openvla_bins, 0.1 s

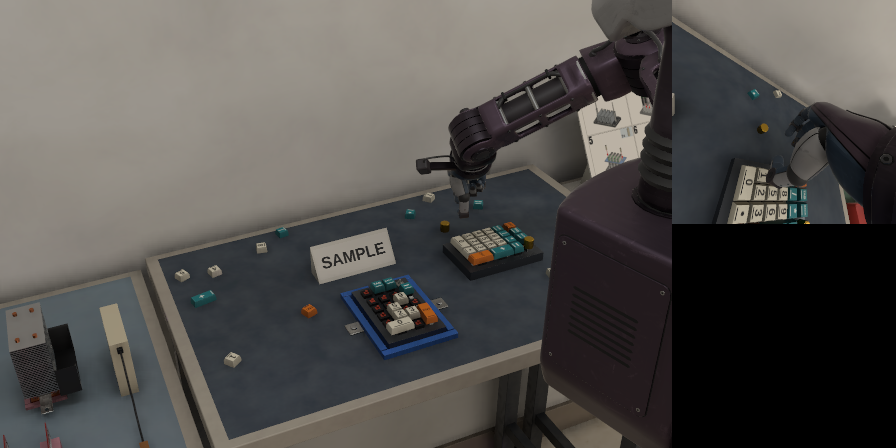R 208 -24 1349, 10 87 49, 0 -49 87, 19, tips 14 17 91, 14 62 92, 6 36 62, -8 34 56, -18 33 50. Base. Camera 758, -4 -85 -52

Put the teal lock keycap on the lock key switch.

137 118 146 132 132 135 61 128 128 128 128 128 128 128 128 128 128 128 128 128 128 128 128 128 128
